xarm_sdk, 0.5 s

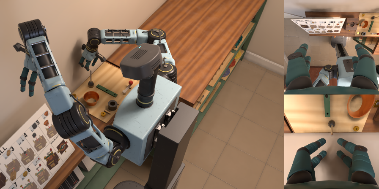R 539 -282 163, 19 0 -98, 0 100 0, 27, tips 19 -22 131, 19 22 131, -19 21 131, -19 -22 131. L 376 211 583, 0 0 -100, 0 -100 0, 112, tips 19 66 131, 19 -66 131, -19 -66 131, -19 66 131. Base. Camera -318 835 1572, 27 -59 -76, -85 -51 9
right.set_servo_cartesian([538.9, -282.1, 163.3, 179.8, 11.2, 179.8])
right.set_gripper_position(207)
right.move_thumb(18.8, -21.6, 131.1)
right.move_index(18.6, 21.7, 131.3)
right.move_middle(-18.6, 21.4, 131.2)
right.move_ring(-18.6, -21.9, 131.3)
left.set_servo_cartesian([375.9, 211.1, 583.4, 180.0, 0.0, 0.1])
left.set_gripper_position(850)
left.move_thumb(18.6, 66.1, 131.0)
left.move_index(18.6, -66.1, 131.0)
left.move_middle(-18.6, -66.1, 131.0)
left.move_ring(-18.6, 66.1, 131.0)
base.move(0.0, 0.0, 0.0)

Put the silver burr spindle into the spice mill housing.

right.set_servo_cartesian([537.1, -279.5, 142.1, 179.8, 11.2, 179.8])
right.set_gripper_position(209)
right.move_thumb(18.8, -21.7, 131.1)
right.move_index(18.6, 22.1, 131.4)
right.move_middle(-18.6, 21.8, 131.3)
right.move_ring(-18.6, -22.2, 131.4)
left.set_servo_cartesian([376.0, 211.1, 583.4, 179.9, 0.1, 0.1])
